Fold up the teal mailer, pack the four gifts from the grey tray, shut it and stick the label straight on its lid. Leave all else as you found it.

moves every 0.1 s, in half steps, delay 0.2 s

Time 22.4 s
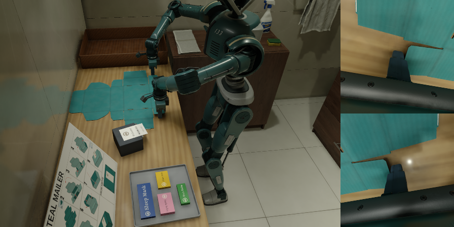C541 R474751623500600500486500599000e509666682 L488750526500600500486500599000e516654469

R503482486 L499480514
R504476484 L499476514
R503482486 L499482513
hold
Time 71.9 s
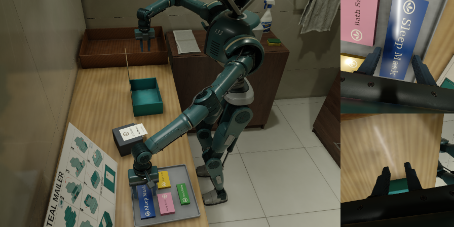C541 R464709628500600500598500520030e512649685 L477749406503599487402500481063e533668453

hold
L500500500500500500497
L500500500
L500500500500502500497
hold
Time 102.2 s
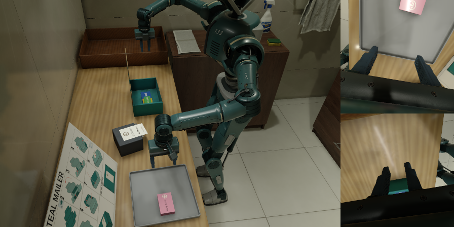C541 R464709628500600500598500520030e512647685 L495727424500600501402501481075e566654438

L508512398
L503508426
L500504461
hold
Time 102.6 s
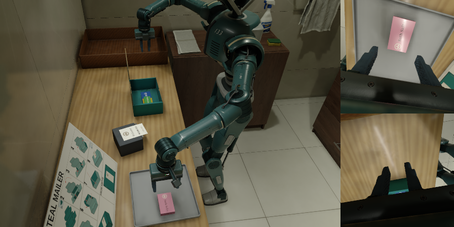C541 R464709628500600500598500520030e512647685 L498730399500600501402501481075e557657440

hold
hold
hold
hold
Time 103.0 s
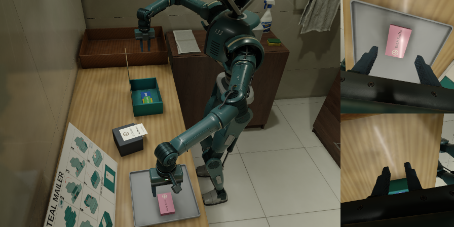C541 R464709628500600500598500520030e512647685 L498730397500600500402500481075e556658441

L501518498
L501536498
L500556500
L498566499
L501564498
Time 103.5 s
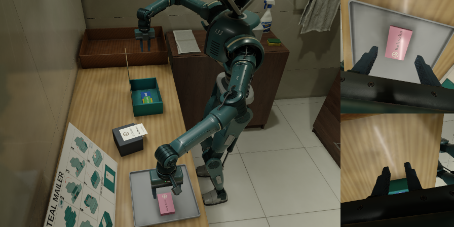C541 R464709628500600500598500520030e512647685 L498735397500600500402500481075e554660441

L500554500
L500538500
L500524500
L500512500
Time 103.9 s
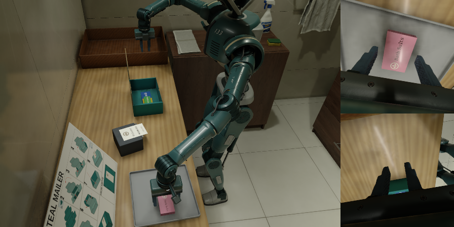C541 R464709628500600500598500520030e512647685 L498748397501600500402500481075e549666444

hold
hold
L500500500500500500497
hold
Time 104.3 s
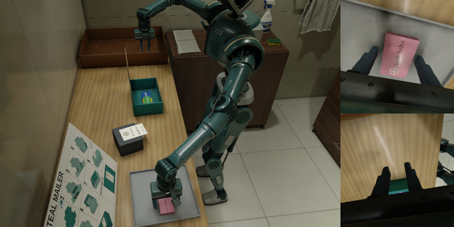C541 R464709628500600500598500520030e512647685 L498750397500600500402500481075e549667444

hold
L500500500500500500497
hold
L500500500500500500497
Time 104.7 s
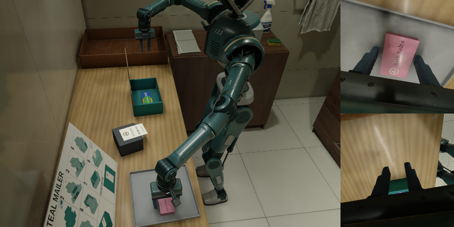C541 R464709628500600500598500520030e512647685 L498750397500600500402500481069e549667444

hold
L500500500500500500497
hold
L500500500500500500497
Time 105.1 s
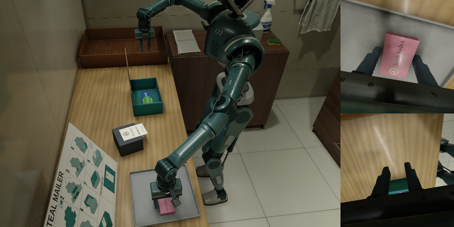C541 R464709628500600500598500520030e512647685 L498750397500600500402500481063e549667444

hold
L500500500500500500497
hold
L500500500500500500497
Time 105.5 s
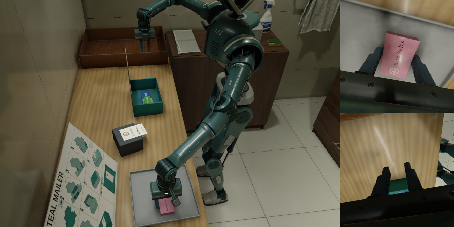C541 R464709628500600500598500520030e512647685 L498750397500600500402500481057e549667444

hold
L500500500500500500497
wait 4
L500484500e504484495
L499468502e512472492
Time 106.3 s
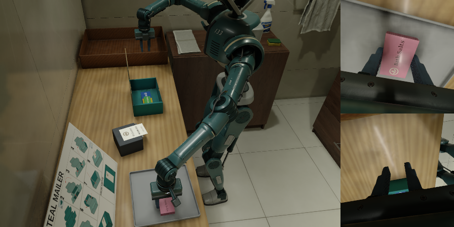C541 R464709628500600500598500520030e512647685 L498750397500600500402500481054e549667444

L500448517
L497438540
L495438567
L491444589
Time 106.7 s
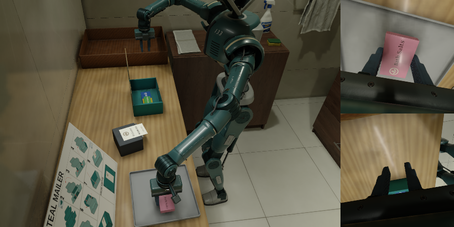C541 R464709628500600500598500520030e512648685 L498744398500600500402500481054e552662442

L489452605
L488460613
L488468624
L487472630
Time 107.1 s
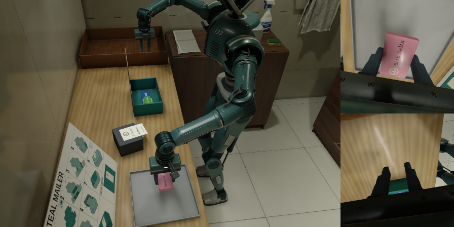C541 R464709628500600500598500520030e512648685 L496732415500600500402500481054e563655439

L489474633
L489476633e481486505
L483480635
L478486638
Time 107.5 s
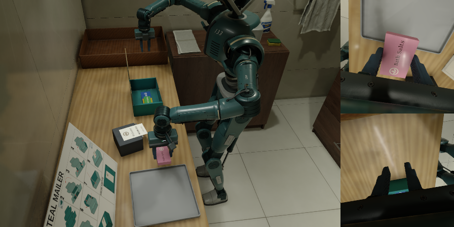C541 R464709628500600500598500520030e512648685 L493725445500600500402500481054e565653438

L476494639
L472498642
L472500644e408486537
L470500641e404484546
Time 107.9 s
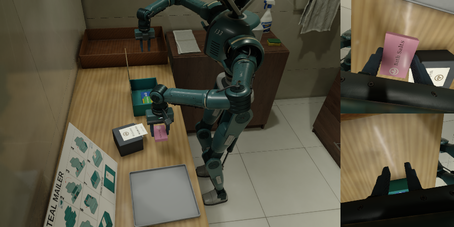C541 R464709628500600500598500520030e512648685 L489723474500600500402500481054e551651442

L470502641e399486559
L470502641
L469504640
L466504641
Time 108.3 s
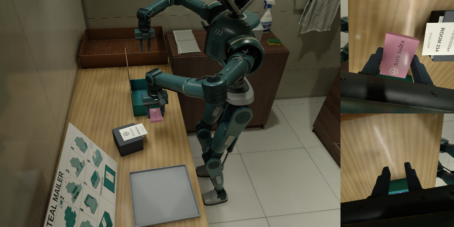C541 R464709628500600500598500520030e512648685 L482723503500600500402500481054e530648454

L466506641
L467506639
L467506639e434504614
L467506639
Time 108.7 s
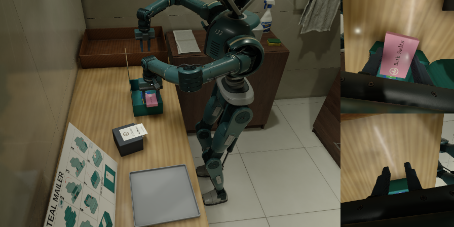C541 R464709628500600500598500520030e512648685 L476724529501600500402501481054e516650469

L468510631
L473516618
L480520583
L487520549
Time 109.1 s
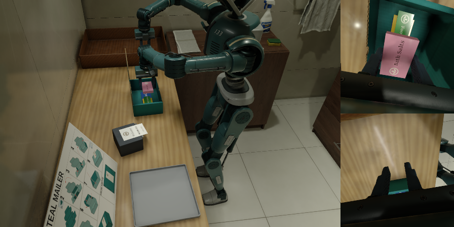C541 R464709628500600500598500520030e512648685 L469726561501600500402501481054e502653500

L493514519
hold
hold
hold
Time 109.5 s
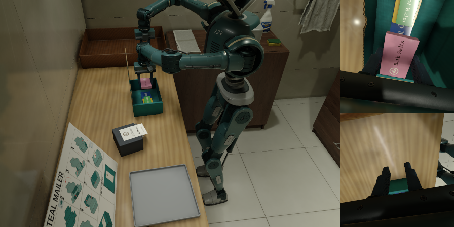C541 R464709628500600500598500520030e512648685 L467730570501600500402501481054e501656507

L500508500
L499520502
L499542504
L499560504
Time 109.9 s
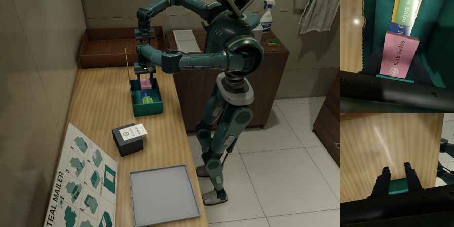C541 R464709628500600500598500520030e512648685 L467732570500600500402500481054e501657507

L499564502
L498556499
L500540500
L500524500500500500513
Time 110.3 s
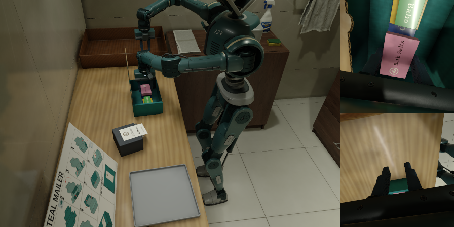C541 R464709628500600500598500520030e512648685 L466743571500600500402500481054e501663509

hold
hold
L500500500
R500498496 L500496500
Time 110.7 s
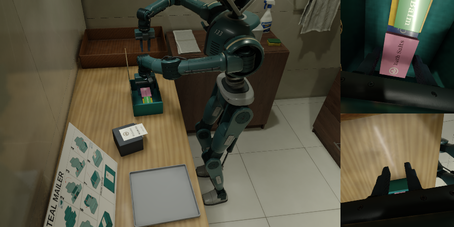C541 R464709628500600500598500520030e512648685 L466747571501600500402501481067e502666511

R502492477498500499500 L500476500
R505484455 L501450498
R508476424496500500500 L501422496
R510468399494500500500 L504404489500500500497
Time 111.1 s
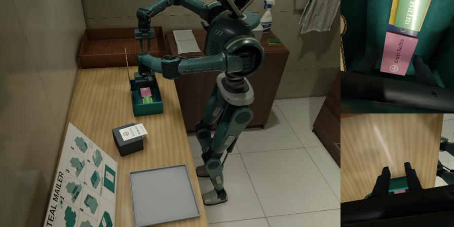C541 R464708625501600499598500520030e511648684 L466744571500600500402500481067e502665510

R509464390494500500500 L512404464502500501500
R500462395494500500500 L522418433502500501497
R475456417494500500500 L529430410504498501500
R445452444494500500500 L530434402504500500497
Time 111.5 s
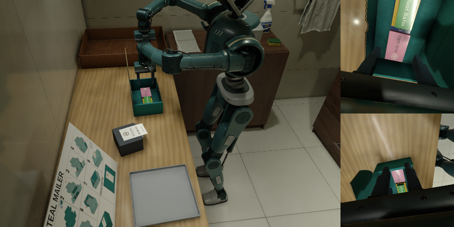C541 R466702605501600495598500520030e503645674 L468725566500600501402500481061e502654503

R416464467494500500500 L531436398503500499500e547456396
R404480477 L533436399502500501497
R414496483 L533436399504500501500
R436504488 L526438401504500500497
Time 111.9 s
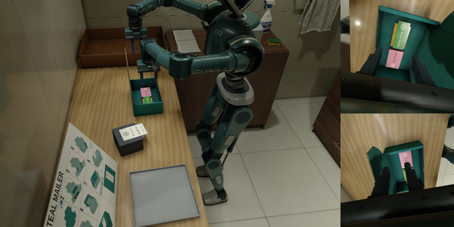C541 R450693593501600491598500519030e494642658 L475709543498600504402499481055e512643476

R465506495499500502500 L497436415504500500500
L463440436504500500497
L424454457
R499500502 L402472470503500499497
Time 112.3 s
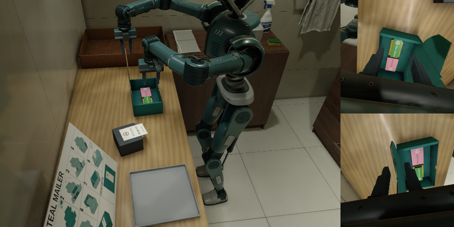C541 R441694592501600491598501519030e492643652 L475696526497600508402499481049e523640463

R498500499 L407492481
L430504487500500500497
L462506494
L486502499499500502497
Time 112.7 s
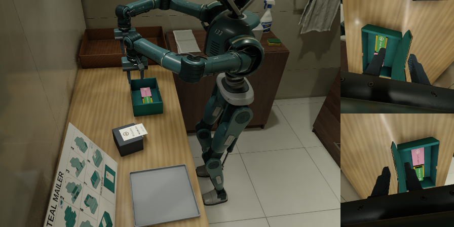C541 R441694592500600491598501519030e492643652 L459693521498600509402500481043e519640468

hold
L500502500499500502497
hold
L500500500500500500497
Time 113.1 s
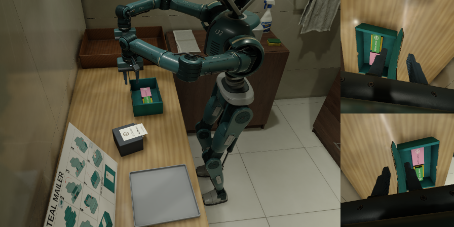C541 R441694592500600491598501519030e492643652 L456693520497600509402499481037e517641471

L500500500
R500504500 L500504500500500500496
R498516499 L499516497
R498530499 L499530497
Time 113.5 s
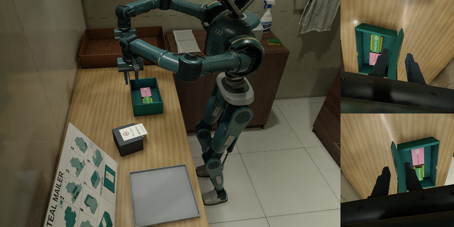C541 R441694592500600491598501519030e492643652 L456693520497600509402499481030e516641471

R496542499 L499544497e499512497
R498546499500500500494 L499546497500500500494
R500542500 L498540499
R500530500500500500494 L500530500500500500494
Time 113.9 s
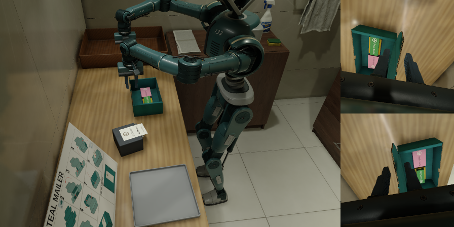C541 R441700592501600491598501519030e491645652 L455700520497600508402499481026e516643470

R500516500500500500494 L500514500
L500504500500500500494
R500498500500500500493
L500500500500500500496
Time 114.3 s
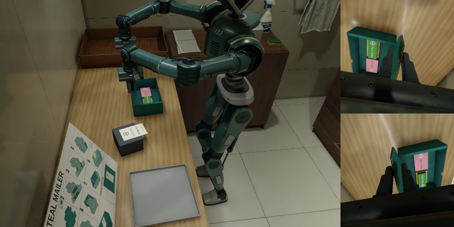C541 R441706592501600491598501519018e491648652 L455705520497600508402499481012e516645470

R500500500500500500497
R500500500 L500500500500500500497
R500500500500500500497
hold
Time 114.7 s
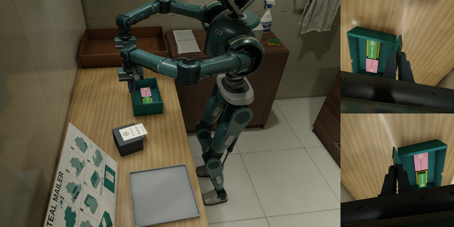C541 R441706592501600491598501519005e491648652 L455705520497600508402499481002e516645470

hold
L502500501500500500497
hold
R500500500500500500504
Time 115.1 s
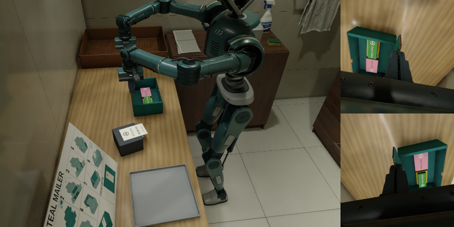C541 R441706592501600491598501519002e491648652 L455705520498600508402499481002e516645470

L500500500500500500504
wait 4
R504500500500514500500 L504500501500488500500
R508500501500528500500e503490508 L507502503500472500500
R513502499500546500500 L512502507502454501500
R518502498498558499500 L516502508502442501500
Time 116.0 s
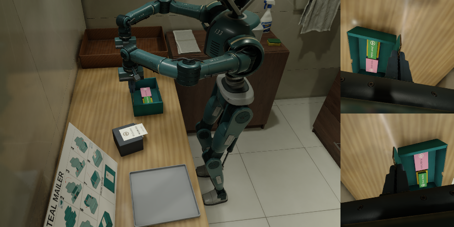C541 R441706592500600491599501516002e491648652 L456705520497600508402499478002e516645470

R520502497498564499500 L517504511502436501500
R519502495499566497500 L514504514502434501500
R518502492499568497500 L511504515502432501500
R517502489501568498500 L511504517502432501500e497486507
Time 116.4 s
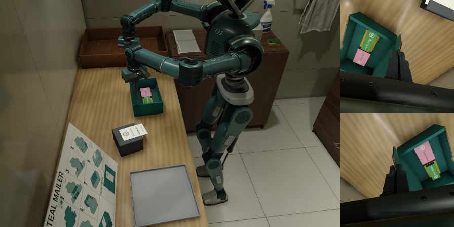C541 R445706591496599491596502473002e493646656 L459705522493600507421499439002e518644468

R516504487501568498500 L508504518502432501500
R514504486501566498500 L506504517502432501500
R513504484501566498500 L503504519500434500500
R511504483501566498500 L502504518500434500500
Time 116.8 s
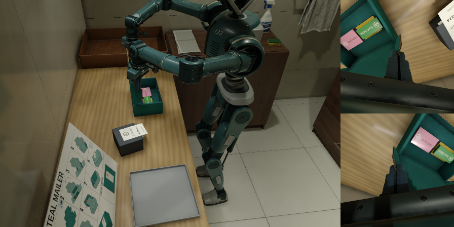C541 R449706589492599493572501431002e493644656 L462705525491600504459499409002e517641469

R511504483498566499500e496488483 L499504519502434501500
R511506483497562501500e497488486 L502506518500436504500
R517510489495548513500 L511510515500450515500
R525516497493530528500 L522516511497468529500
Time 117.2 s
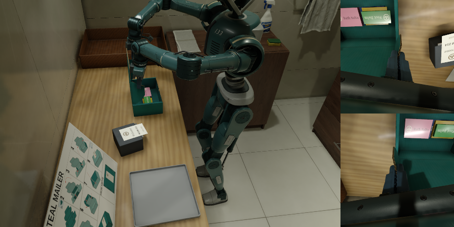C541 R451706586490599496538500408002e492643654 L463705529490600500498500400002e516640472

R532526506491516539500 L532526506492484542500
R537532510490506548500 L539532505490494548500
R536536512491502550500 L539536505489498549500
R534540513491502550500 L535538503489498549500
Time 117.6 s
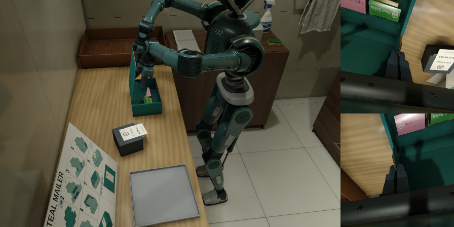C541 R457709585466594494515499401002e495641660 L468709532467594493523501403002e517637471

R530544512490504548500 L533542504490498548500e477526521
R528544511489504543500 L531542504492498542500e471536530
R522538509493502534500 L525536503494498532500
R514530508496502522514 L517528500496498522500
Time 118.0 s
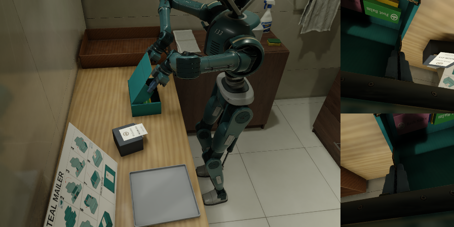C541 R464715586438578488516498401002e495646663 L475715533439578488523503403002e515640473

R507520505 L509516499498500510500
R502510505
L503504499
L503504499501498498500
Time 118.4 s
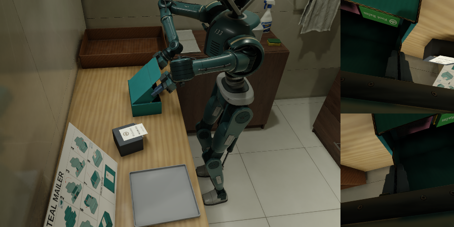C541 R467721587425564485516496401002e494655662 L478721534425565485522503403002e511647478

R498500499500500500500
R500500500501500498500
R509500504504500491500
R519498505505498481500e504478506
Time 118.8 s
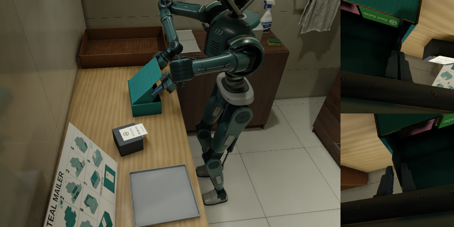C541 R468722587426565486516496401016e494655662 L478721534425565485523504403002e511648478

R531498510509496465500e508464512
R538498517513494456500e512454518
R531492536514494454500
R517484554511496455540
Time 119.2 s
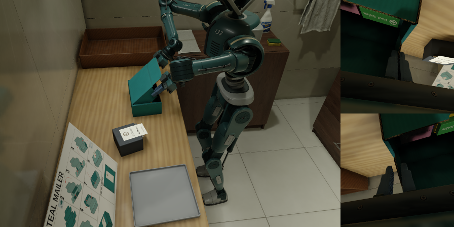C541 R472721589439578488517498401016e496648665 L478721534425565485523504403002e511648478

R496474569510498459540
R475462570508500462540
R454446540507500466540 L500502500
R442436501506500468540
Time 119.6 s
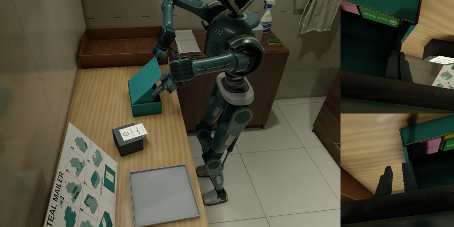C541 R474717601465594494519501402029e504641676 L478721534425565484523503403002e510648478

R441450458505498472540e462472433
R449478428503498475540e448484409
R457506408504500480540
R464524395504500484540
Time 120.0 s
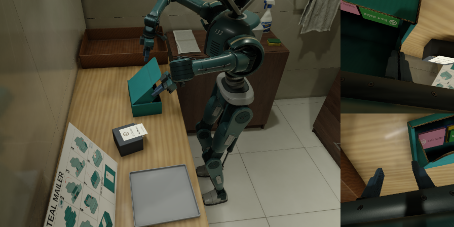C541 R462706599486599497519500402065e499636665 L479721534425565484523503403002e511648478

R473534395503500488500
R481538400501500492500
R489540408
R496542412501500498500
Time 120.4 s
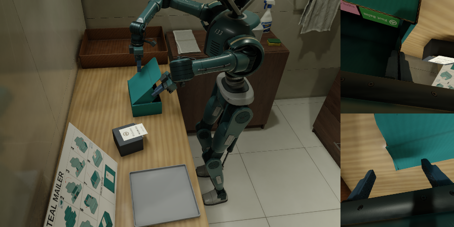C541 R455711578497600499520500402101e489641641 L479721534426565484523503403002e510648478

R501542425501500498500
R506538442501500498500
R508528469
R509520488 L500502500501500498514
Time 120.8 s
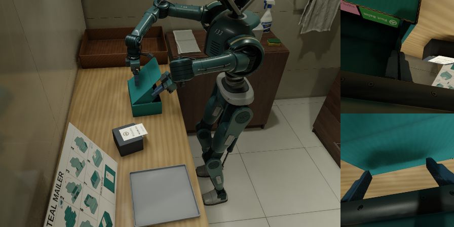C541 R454719561499600500520500402110e487648625 L479721534426565485523503403002e510648478

R507510498
hold
R503506499
R503506499498502499500 L500500500501502498500
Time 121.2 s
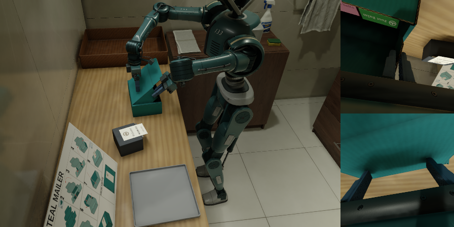C541 R455722558499600501520501402110e487648623 L479721534426565484523503403016e511648478

L508498501502502490500
L519498501504502480500
L532498500503504465500
L542496497505506455500e525464473
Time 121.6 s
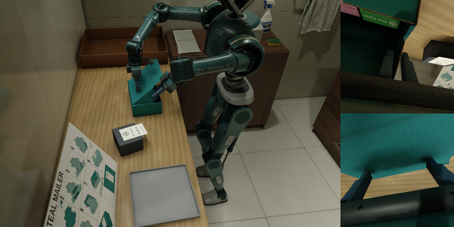C541 R455722558499600501519501402110e487648623 L480721534429569486522503403016e512646476

L543490478506504453500
L537484454507502455540
L527470436506502462540
L520452428507500471540
